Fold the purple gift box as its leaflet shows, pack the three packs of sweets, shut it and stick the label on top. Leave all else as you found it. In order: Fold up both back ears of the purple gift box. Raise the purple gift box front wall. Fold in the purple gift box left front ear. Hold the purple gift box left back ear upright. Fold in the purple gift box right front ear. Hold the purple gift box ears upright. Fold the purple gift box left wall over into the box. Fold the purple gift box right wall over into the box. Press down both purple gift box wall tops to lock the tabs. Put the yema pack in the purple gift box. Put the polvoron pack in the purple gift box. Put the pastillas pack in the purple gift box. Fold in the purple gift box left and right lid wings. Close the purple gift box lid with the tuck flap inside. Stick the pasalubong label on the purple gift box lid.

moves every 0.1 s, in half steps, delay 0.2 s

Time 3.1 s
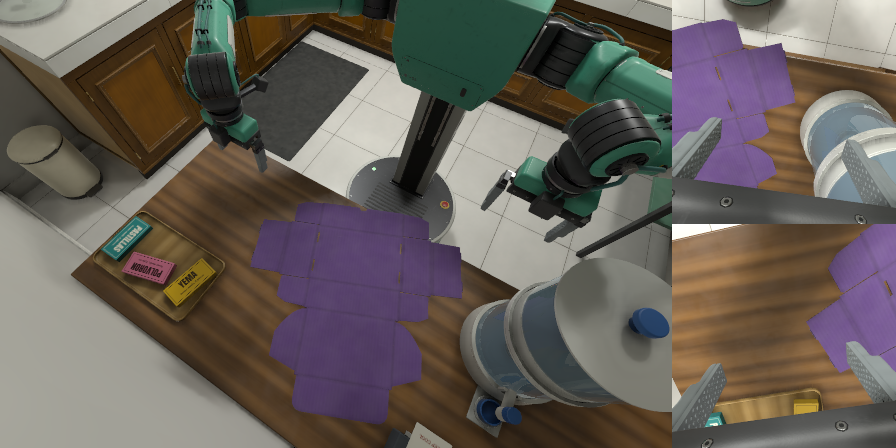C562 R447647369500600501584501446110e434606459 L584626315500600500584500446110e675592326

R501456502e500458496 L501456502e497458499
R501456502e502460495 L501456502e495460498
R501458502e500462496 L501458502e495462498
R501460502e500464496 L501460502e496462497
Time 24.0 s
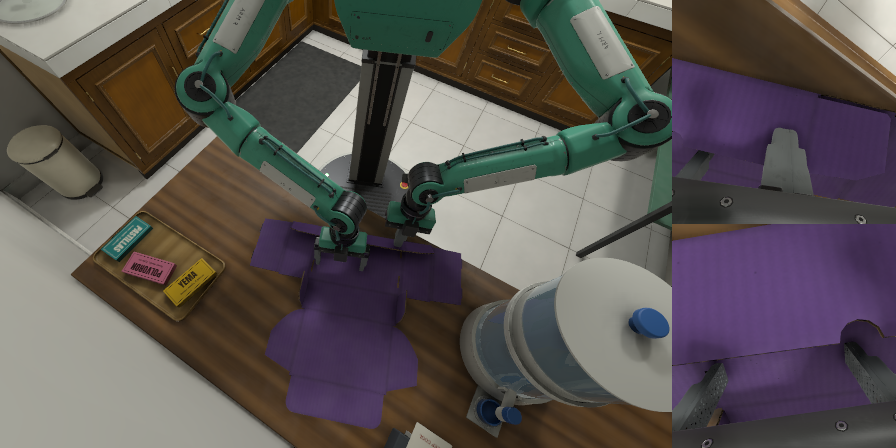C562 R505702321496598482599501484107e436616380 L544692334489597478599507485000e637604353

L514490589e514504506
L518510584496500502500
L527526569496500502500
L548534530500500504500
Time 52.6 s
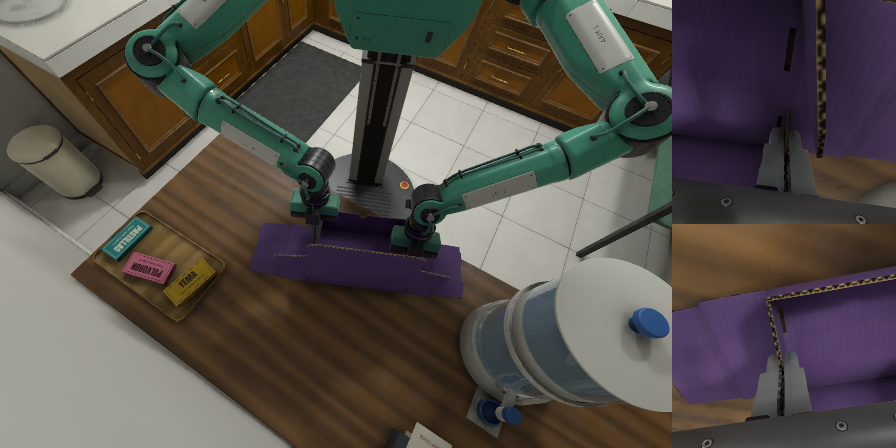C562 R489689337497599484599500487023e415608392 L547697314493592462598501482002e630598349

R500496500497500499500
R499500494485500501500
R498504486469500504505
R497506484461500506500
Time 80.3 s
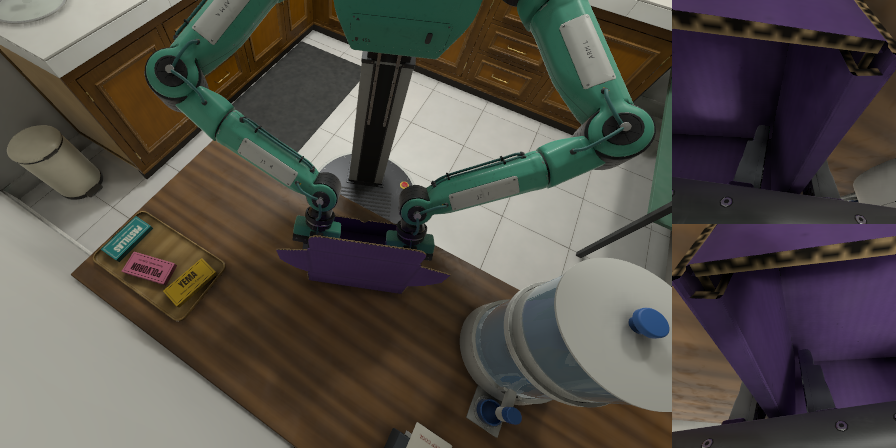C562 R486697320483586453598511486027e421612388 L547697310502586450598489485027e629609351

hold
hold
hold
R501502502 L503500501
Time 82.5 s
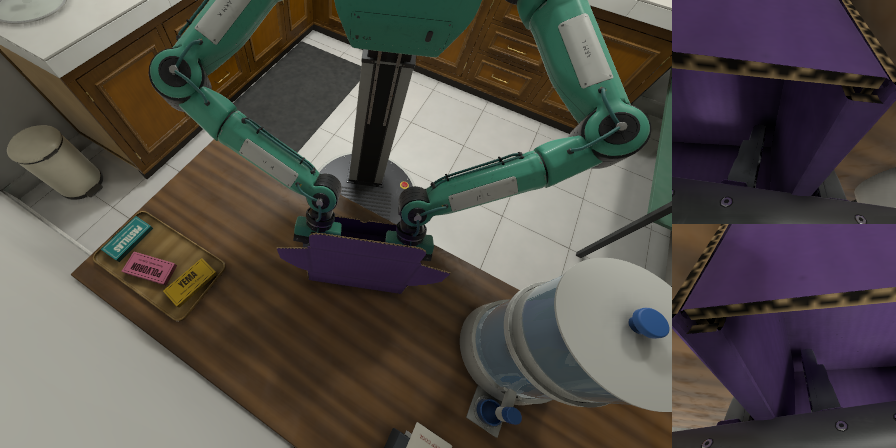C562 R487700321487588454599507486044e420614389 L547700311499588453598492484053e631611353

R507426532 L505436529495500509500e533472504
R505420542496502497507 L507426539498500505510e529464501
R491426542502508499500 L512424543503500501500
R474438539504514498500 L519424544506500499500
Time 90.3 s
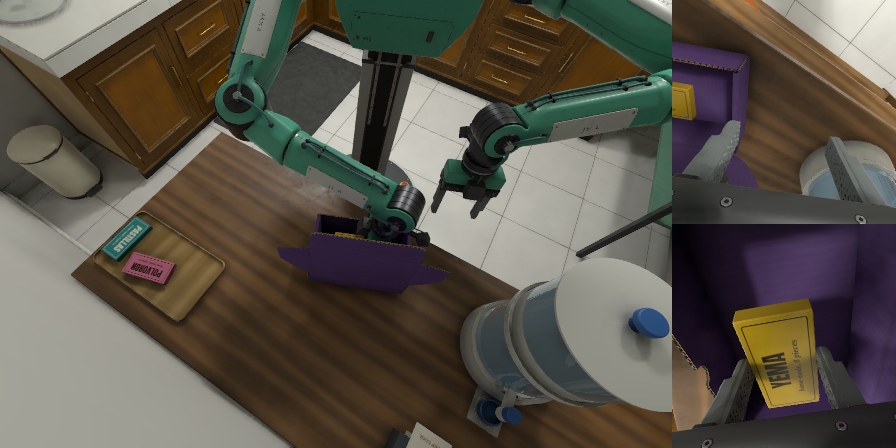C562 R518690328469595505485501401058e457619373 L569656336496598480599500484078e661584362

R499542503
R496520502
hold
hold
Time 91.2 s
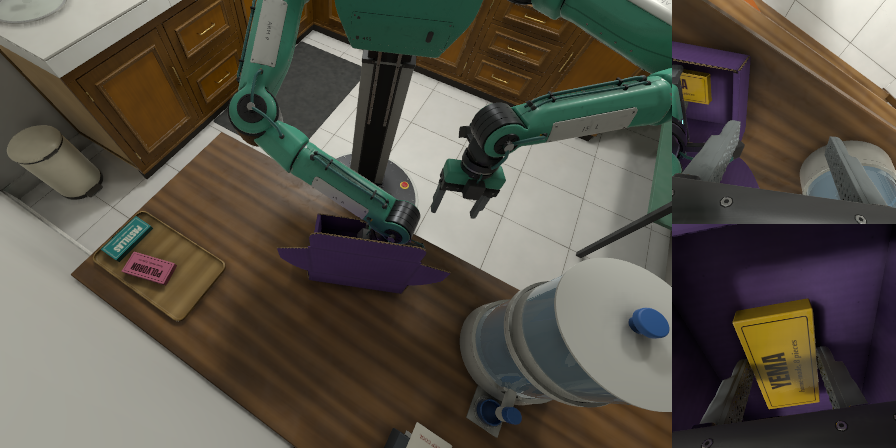C562 R518700327469595505485500401075e460623374 L569656336496598480599500484078e661584362

R501488502
R513454498
R525416497500500500503e509462482
R526400499e508450479
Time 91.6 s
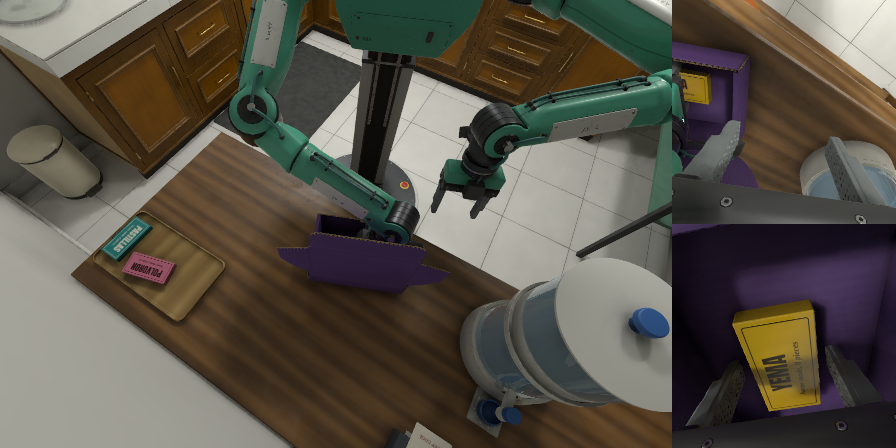C562 R519699327469595504485500401075e460622373 L569656336496598480599500484078e661584362

R512406501
R477430507500502500500
R438454514
R408476520
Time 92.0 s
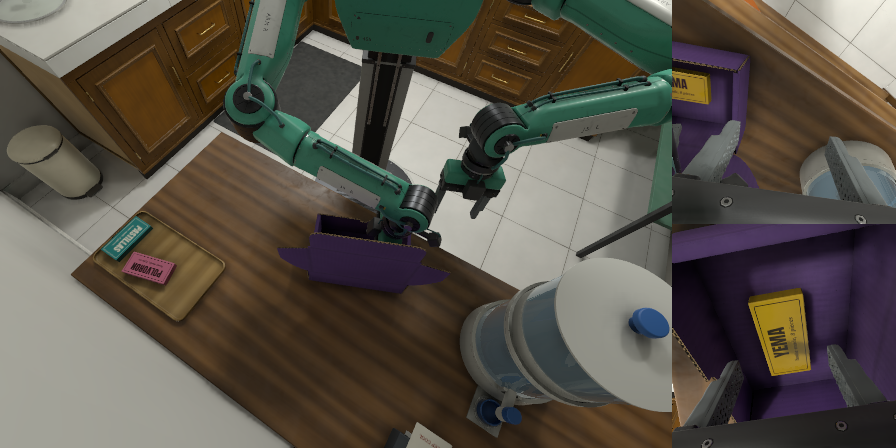C562 R523680327469595504486500401078e458613370 L569656336496598480599500484078e661584362

R393484522502502499500e409486528
R390488524e407484533
R390488524501504502500e410486539
R391488523e412488544
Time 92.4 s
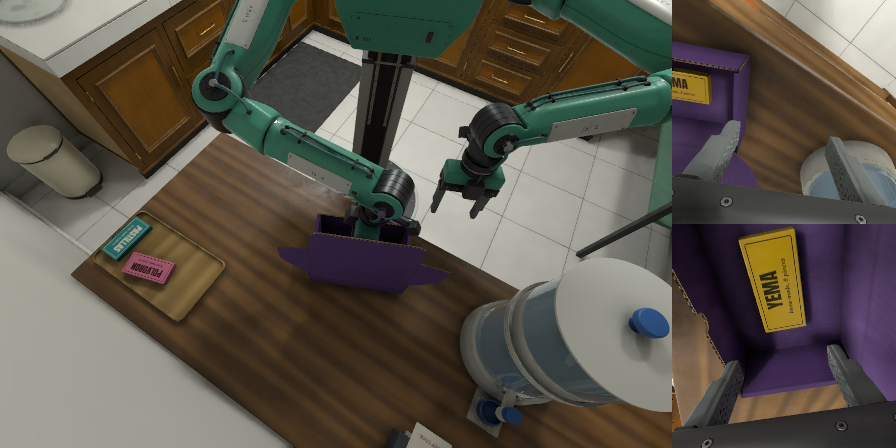C562 R504675330470595505484500401078e439610376 L568656336496598480599500484078e661584362

R393488522500502500500e418484546
R391488523500502500500e421480549
R391488523
R392488521500504500500
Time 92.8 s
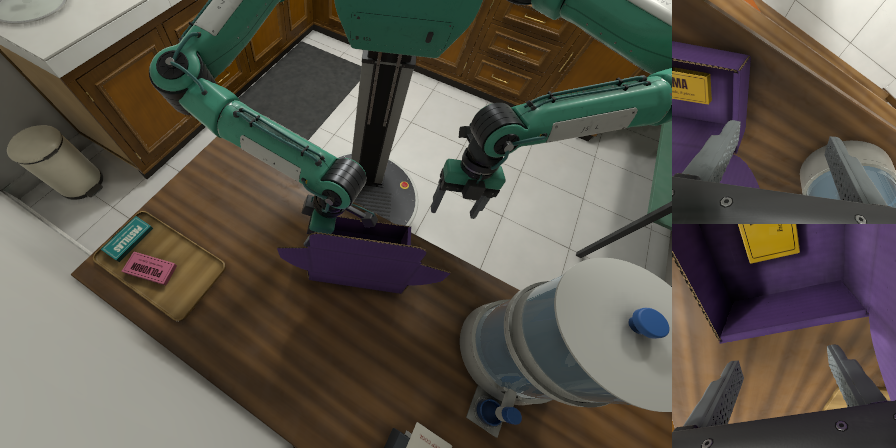C562 R479672336470595505483500402078e421607386 L569656336496598480599500484078e661584362

R391488517
R390490511501504502500e442480554
R391492504501504502500e451480550
R390496493e461484543
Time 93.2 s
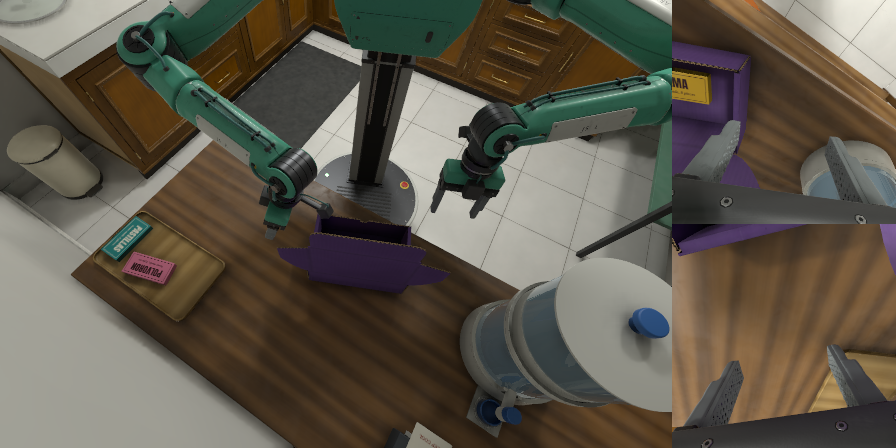C562 R459670339470595506481500402078e406603399 L568656336496598480599500484078e661584362

R392502483500504500500e472488534
R399506469
R404506457498504501500
R407506449498504501500
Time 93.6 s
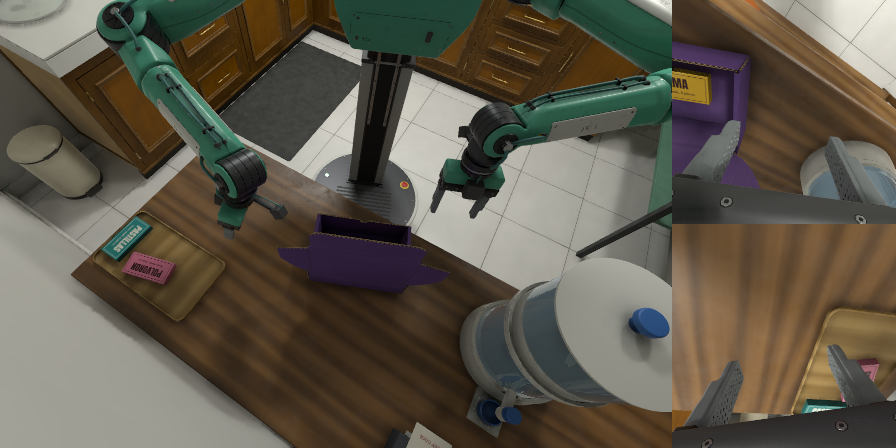C562 R436671336470595507478500403078e399600407 L568656336497598480599500484078e661584362

R406506443
R408506442501504502500
R411506443e525500468
R408504442498504501500e528498462
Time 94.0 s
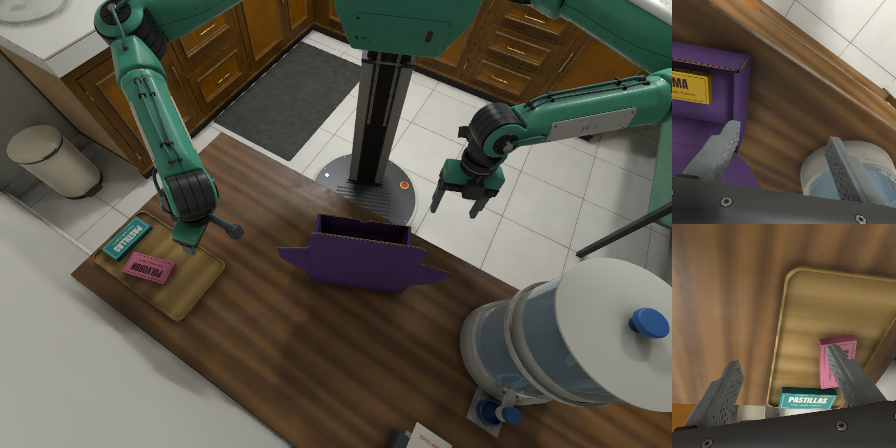C562 R416672325471595508475501403078e401601405 L568656336497598480599500484078e661584362

R414504446
R446502466
R483498488499500503500
hold
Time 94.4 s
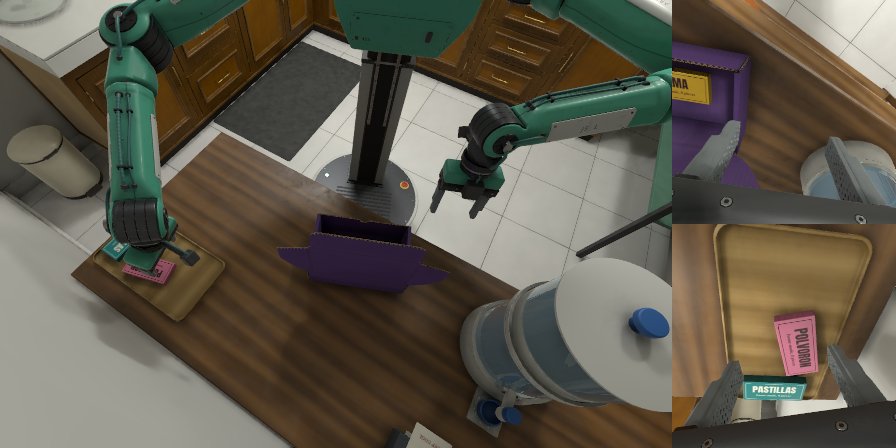C562 R398674314471595509473501404078e405601399 L568656336497598480599500484078e661584362

R504496503
hold
hold
R476528509
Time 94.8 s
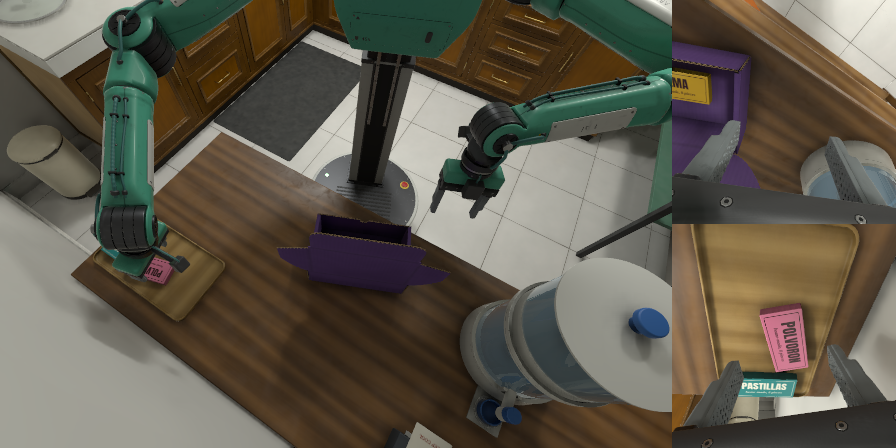C562 R397674313470595509473500404078e406601399 L568656336497598480599500484078e661584362

R451556517500502500500
R440570522
R448566516
R462562514
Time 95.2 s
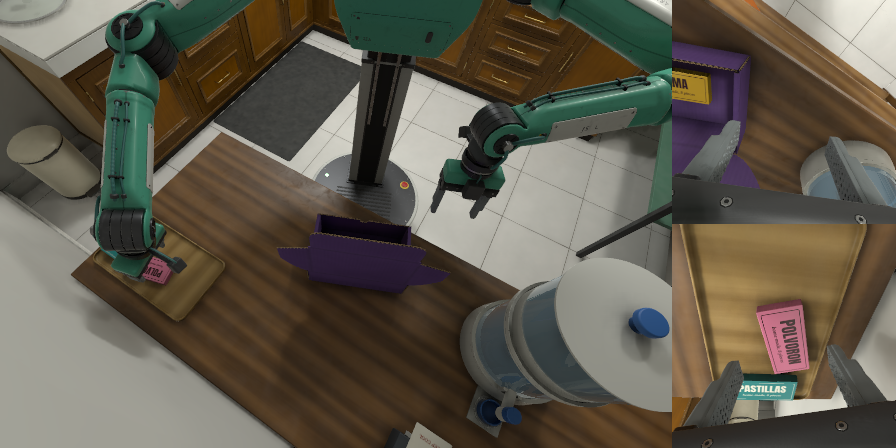C562 R390682315470595509472501404078e406605400 L568656336497598480599500484078e661584362

R475558512
R485548510498500501500e520524486
R490538507e520518486
R494520505
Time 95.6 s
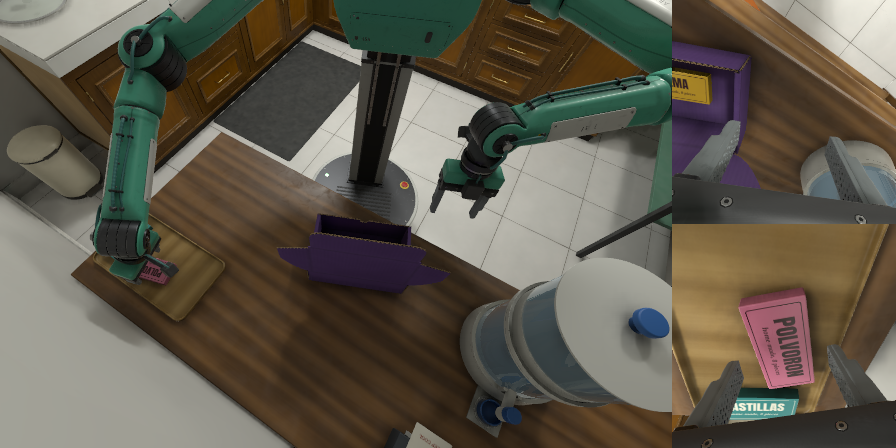C562 R383695317471595509472501404078e409611399 L568656336497598480599500484078e661584362

R499506503
hold
R503496501500500500469
hold
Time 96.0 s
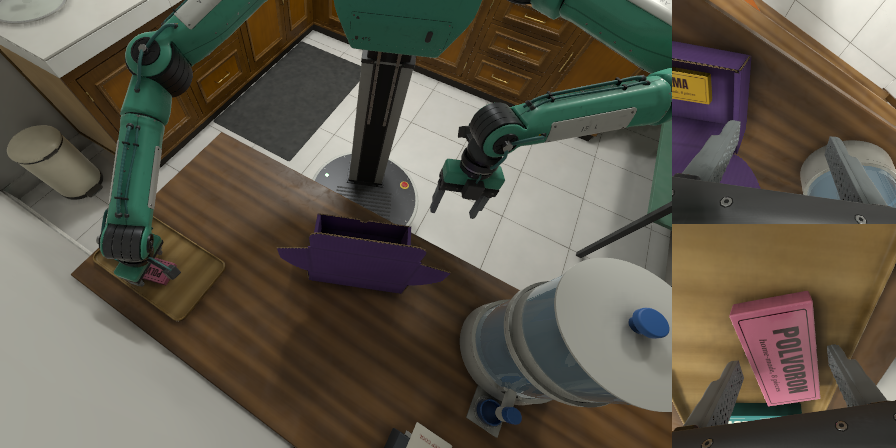C562 R382699317470595509472500404078e410612399 L568656336497598480599500484078e661584362

hold
hold
hold
hold
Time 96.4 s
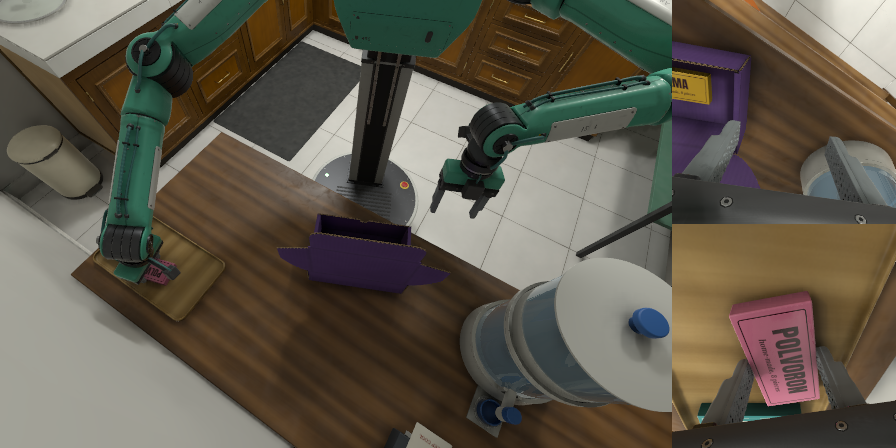C562 R382699317471595509472500404058e410612399 L568656336497598480599500484078e661584362

hold
hold
R504496503
hold
R502496504
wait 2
R502462504
R504428503
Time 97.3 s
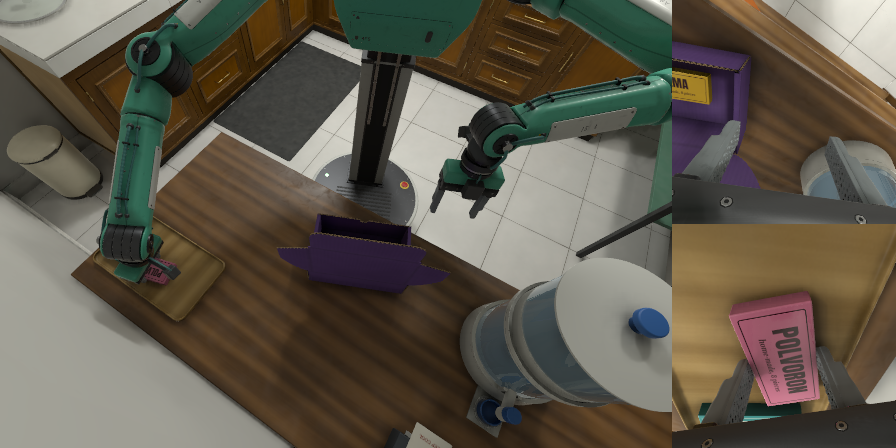C562 R382699317471595509472500404058e410612399 L568656336497598480599500484078e661584362

R507402505
R518398509
R534406515e473452517
R552422521
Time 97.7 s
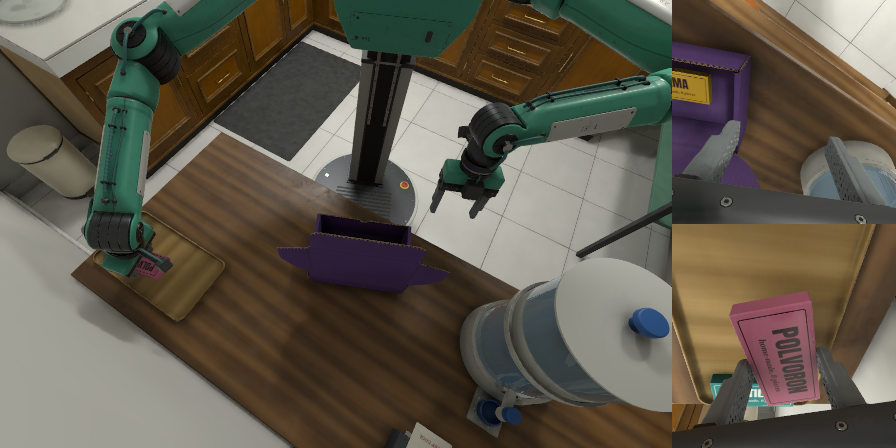C562 R384680318470595508472500404058e403604403 L568656336497598480599500484078e661584362

R576450530500498500500
R593474537502496499500
R605488543502496499500
R609490543
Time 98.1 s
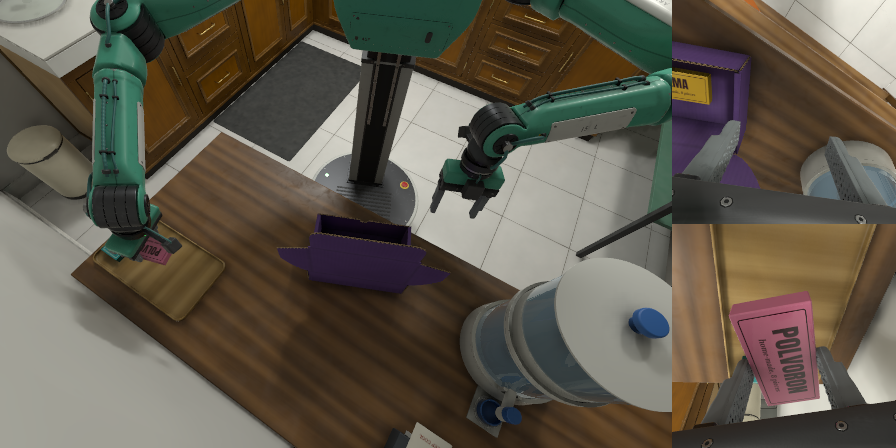C562 R397671324470595508473500404058e398598409 L568656336497598480599500484078e661584362

R612492544500498500500e500498500
R611492542500496500500
R610490540501496497500
R613490537501496497500
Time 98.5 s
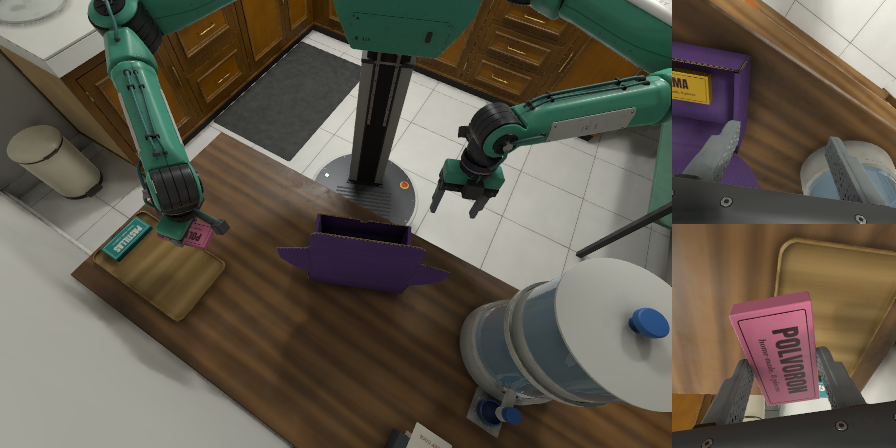C562 R419670332469595507476499403058e397598410 L568656336497598480599500484078e661584362

R611492529
R614494521502496499500e536512454
R614500512e543510446
R616508506500496500500e552518442
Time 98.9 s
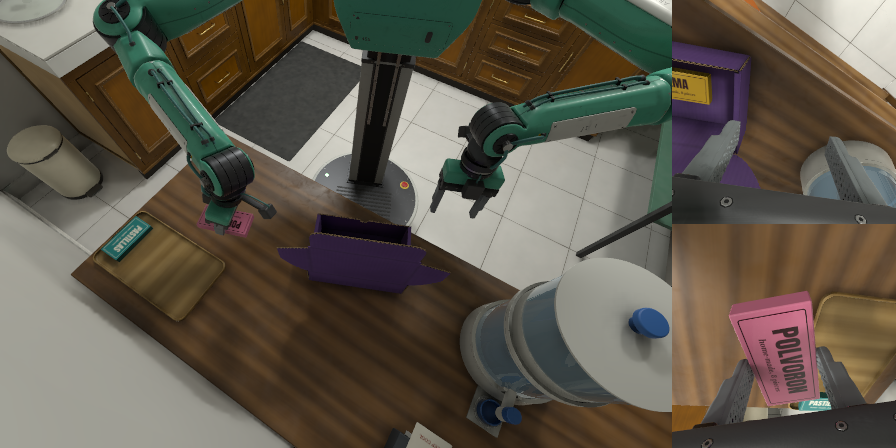C562 R442668338470595507478500402058e401601405 L568656336497598480599500484078e661584362

R616514502e558524441
R614512497500496500500e565524440
R613506490e574518436
R613504486499496498500e579518438
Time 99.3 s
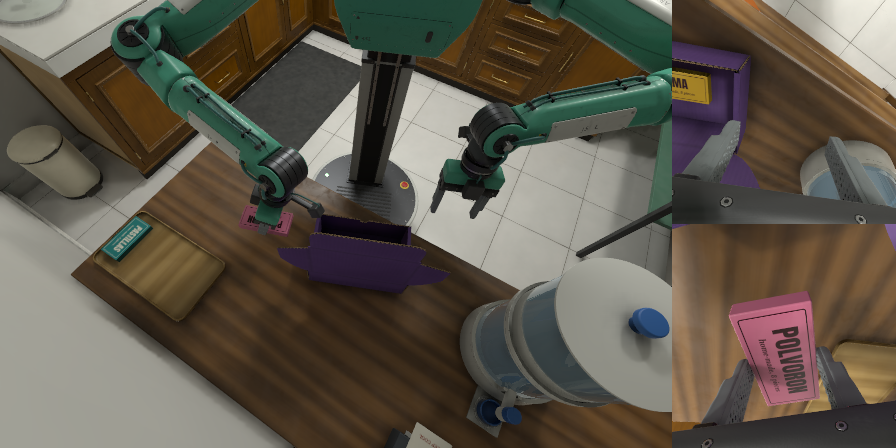C562 R466671338469595506481500402058e412604393 L568656336497598480599500484078e661584362

R613502481e584514440
R613502481500496500500
R611502482500496500500
R611504482
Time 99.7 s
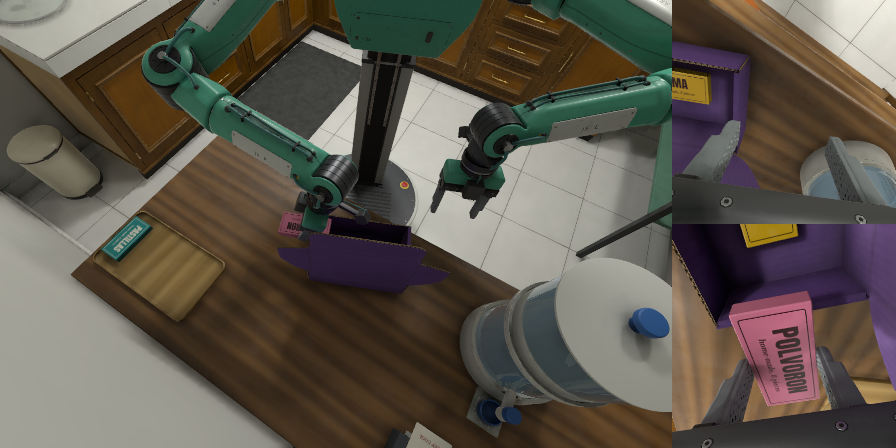C562 R489672334469595505483500401058e429607381 L569656336497598480599500484078e661584362

R605510483499498498500e596512459
R594522484
R571548486497498499500
R547574491
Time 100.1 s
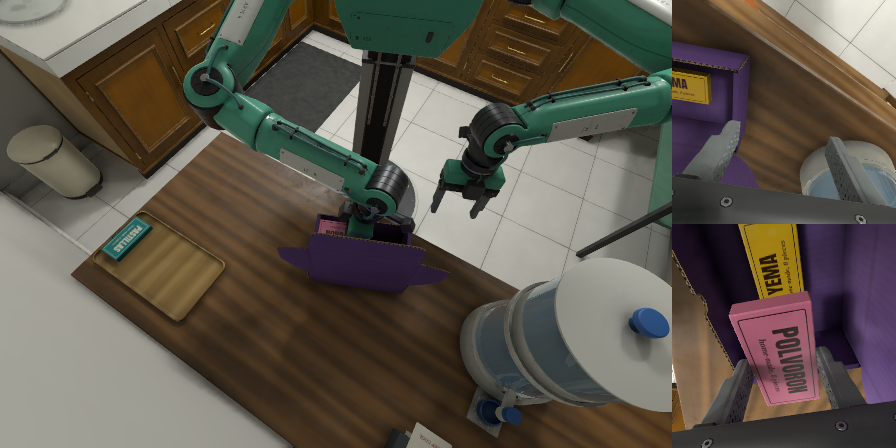C562 R511674329469595505484500401058e448611373 L569656336496598480599500484078e661584362

R524580495500498500500
R510572497
R503556501e520522504
R499540503
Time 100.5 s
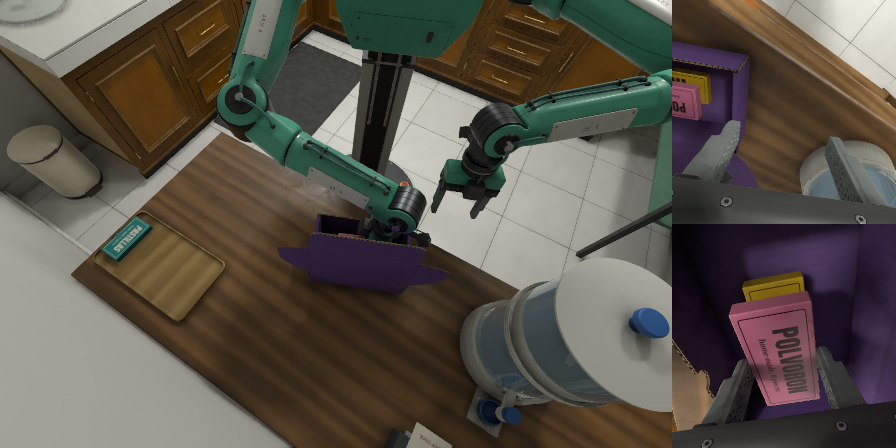C562 R518692327469595505485501401058e458619373 L569656336496598480599500484078e661584362

R499520503
R499506503
hold
hold
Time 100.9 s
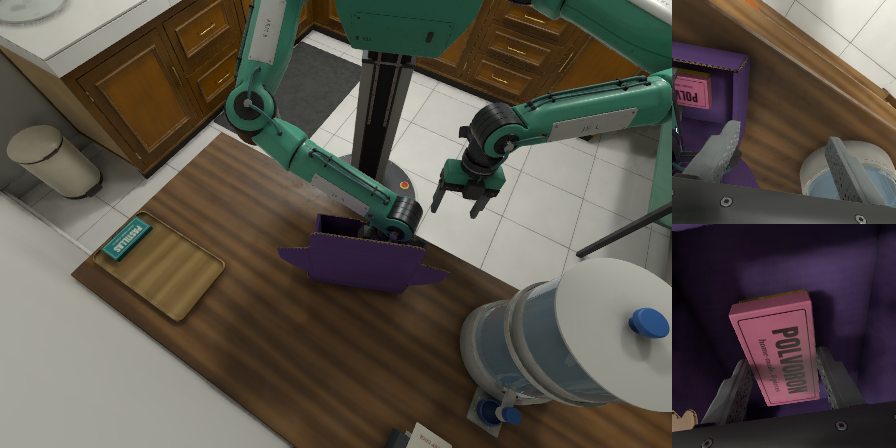C562 R519695327469595505485500401058e459621373 L569656336496598480599500484078e661584362

R499500503500500500517
hold
hold
R496498502
R504474500
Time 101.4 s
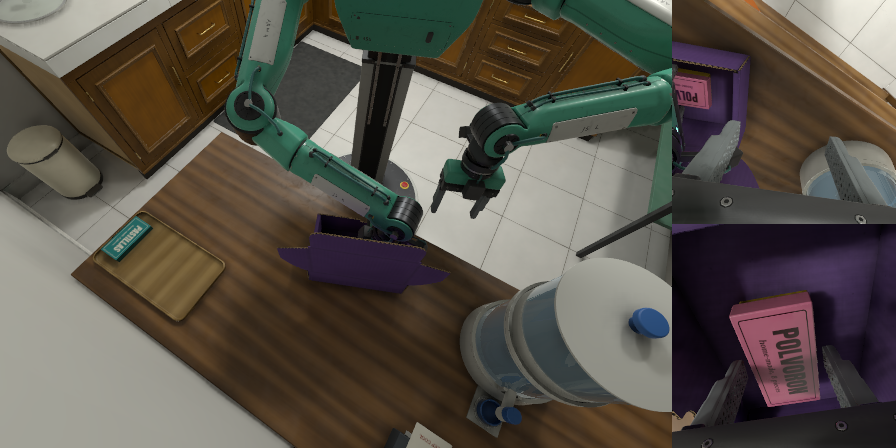C562 R519696327469595505485500401075e459621373 L569656335496598480599500484078e661584362

R520432499
R521406499499498498504
R504412503500496500500e488458488
R467436509500492500500e461462497
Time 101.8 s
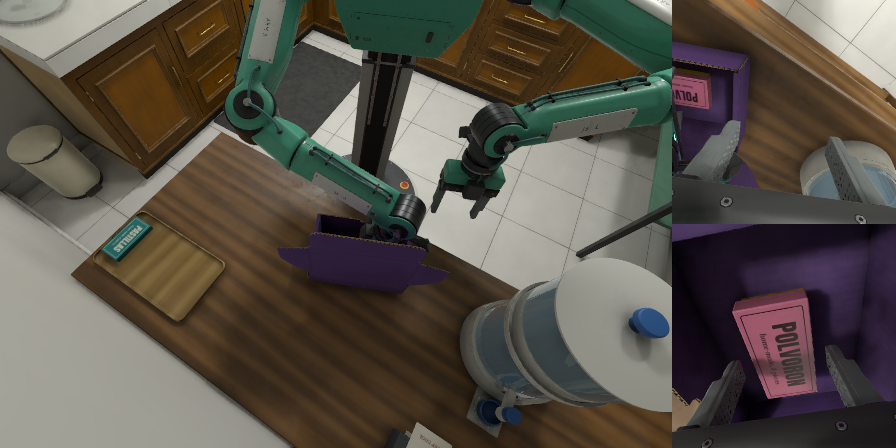C562 R521687327469595505486500401075e460616371 L569656336496598480599500484078e661584362

R426460518500486500500e428474512
R397480521500482500500e404482526
R387486523500482500500e399484535
R388488525500482500500e400482541
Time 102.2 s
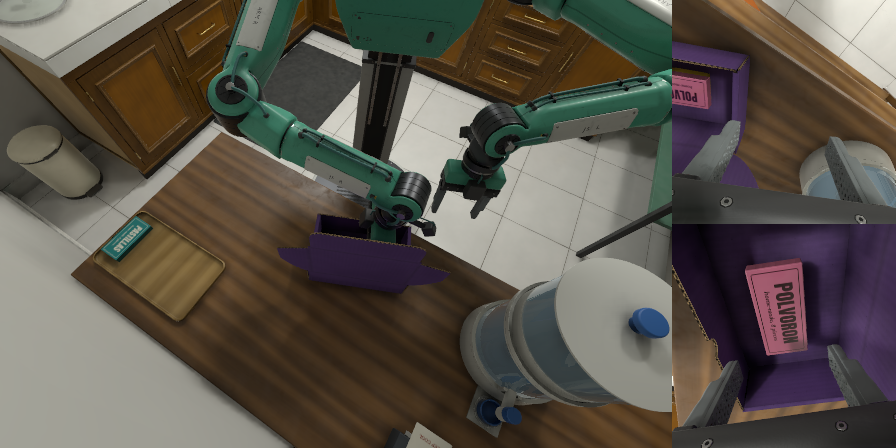C562 R512675329469595502493500400079e446610373 L569656335496598480599500484078e661584362

R388488525500482500500e404480546
R390488524501480502500e407478551
R389486522501480502500e411476556
R387488523500480500500e414474561
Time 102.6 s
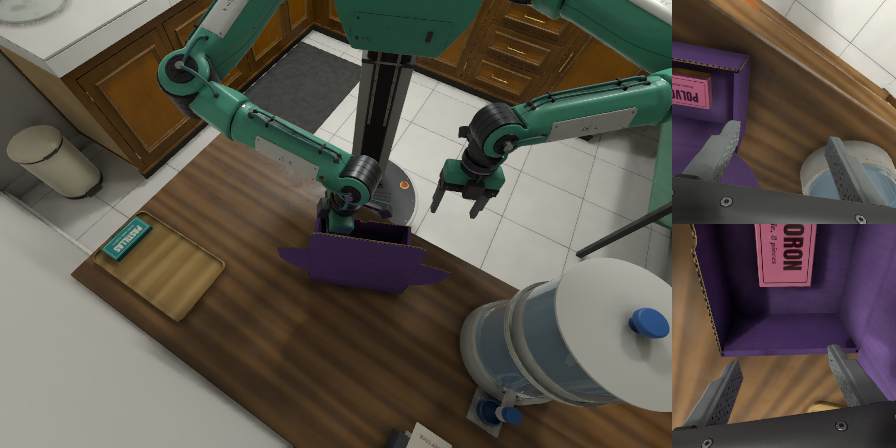C562 R489673334469595497507499400079e425606383 L569656336496598480599500484078e661584362

R387490523500480500500e420476565
R387494523500478500500e422478573
R391494521500478500500e431478573
R388498520501476502500e435482578
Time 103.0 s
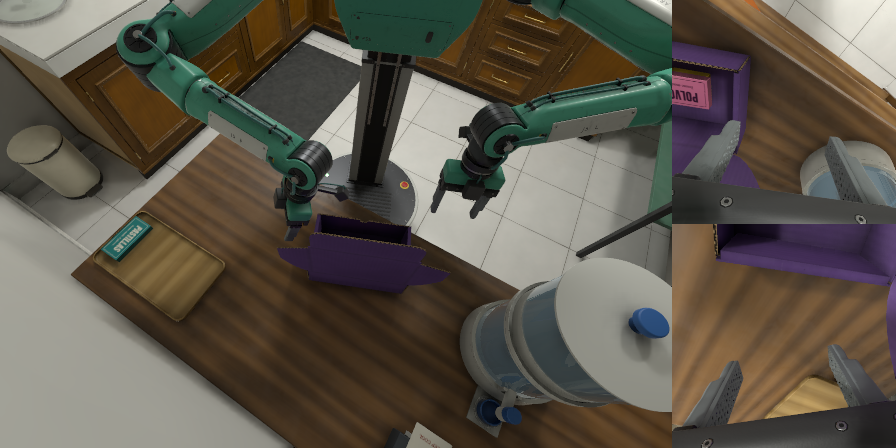C562 R466671338470595493522500402079e407601398 L568656336496598480599500484078e661584362

R388500520501474502500e441480580
R390502520500472500500e446478581
R388502520500472500500
R388502520500472500500
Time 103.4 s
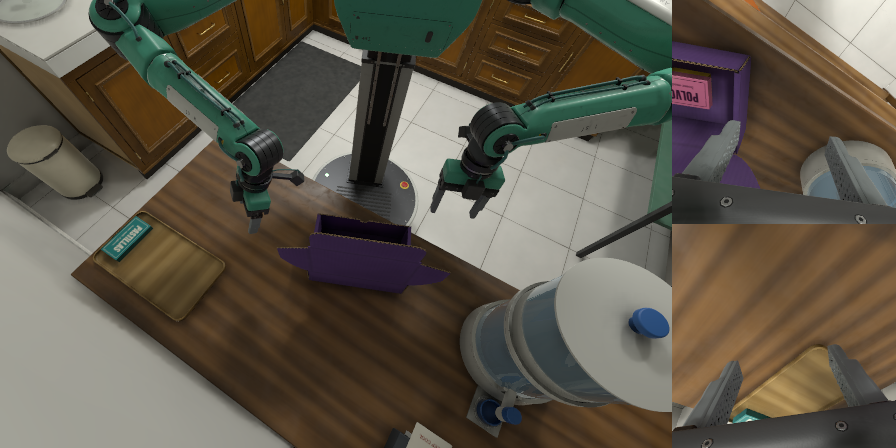C562 R443671342472595488539500408079e394596415 L568656336496598480599500484078e661584362

R388502520499472503500
R390500520499474503500
R390502520500474500500
R390500520500472500500
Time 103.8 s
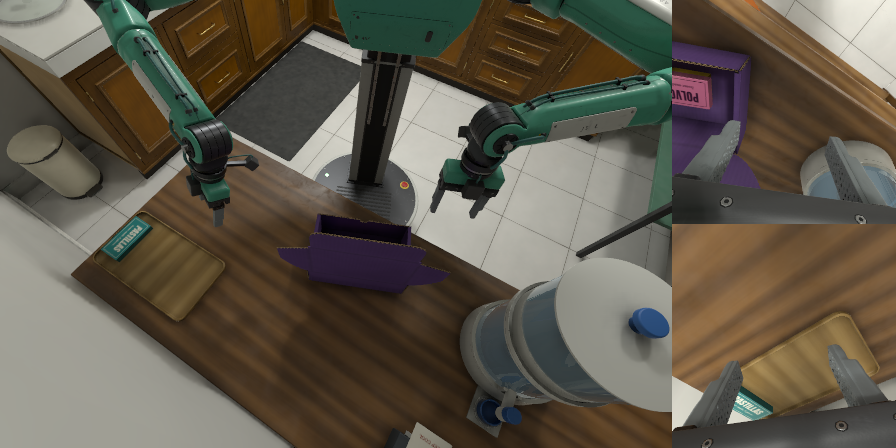C562 R420672346474595482557500418079e385593433 L568656336497598480599500484078e661584362

R390500520498472501500e485482561
R390500520498472501500
R390500520500474500500
R388502520501472502500
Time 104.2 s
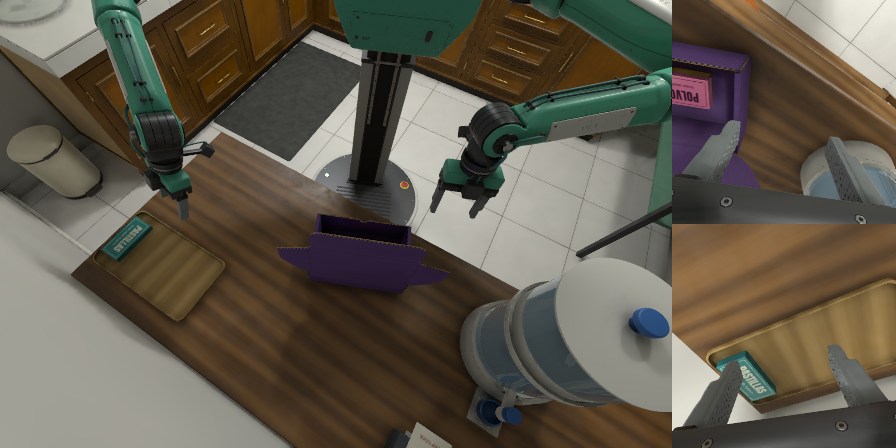C562 R396673350479595478572500431079e382589447 L568656336497598480599500484078e661584362

R390500520499472503500
R415500516499478503500
R458498509
hold
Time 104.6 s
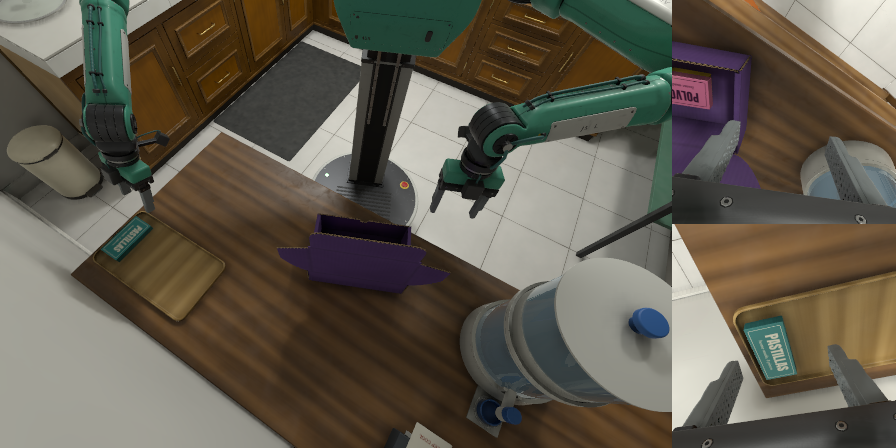C562 R373674354483595474584500446079e381588456 L568656336497598480599500484078e661584362

hold
R505496502500500500500
hold
hold
